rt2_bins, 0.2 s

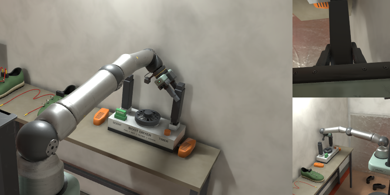R 774 -166 237, -1 -76 -65, 100 -2 0, 43. Base. Camera -630 -595 975, 82 34 -46, 43 -90 10

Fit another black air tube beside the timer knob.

0 129 129 127 128 128 129 178 128 128 128
